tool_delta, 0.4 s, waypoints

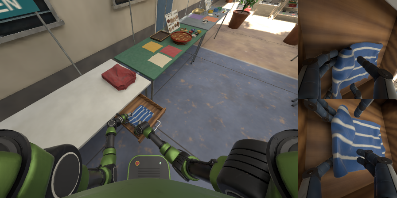R -103 934 343, -12 76 63, 55 -48 68, 45, tips 0 -32 146, 12 31 147, -12 31 147. L -193 923 412, 26 87 41, 54 -48 69, 46, tips 0 32 145, 12 -31 147, -12 -31 147. Base. Head 0 55. Camera 1632, 0 82 57, 100 0 0

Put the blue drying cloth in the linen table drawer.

R503496496509500505500t500499500i500500500m500500500 L500496496511500501499t500500500i500499499m500500500 B500500500 E500499
